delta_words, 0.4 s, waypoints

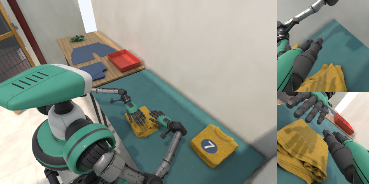R 119 852 609, -19 94 28, -50 -34 79, 29, tips 55 104 74, 27 143 97, 4 153 102, -17 145 98, -40 123 85. L -51 846 647, 17 94 -30, -53 35 77, 30, tips 55 -104 74, 27 -144 97, 4 -154 102, -17 -145 97, -40 -123 85. Base. Camera 1717, -1 66 75, 100 2 0

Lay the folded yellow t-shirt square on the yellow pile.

R left 9 up 24 away 41 tipnear 5 ccw 2 tipright 4 close 1t500500500i500500500m500500500r500500500l500500500 L left 18 up 25 away 32 tipaway 7 ccw 11 tipleft 4 close 1t501500500i500500500m500500500r500500501l500500500 B500500500
